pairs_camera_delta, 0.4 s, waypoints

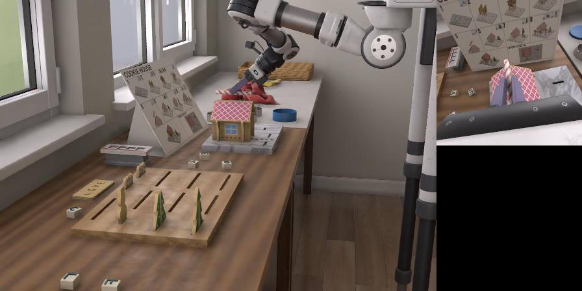R 52 -185 1939, -75 58 33, 22 -26 94, 12. Base. Camera 511, 0 -97 -26

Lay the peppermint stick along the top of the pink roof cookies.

position x=+0 y=+9 z=+1 rotation rx=+0.0 ry=+0.1 rz=+0.0 grip=-2
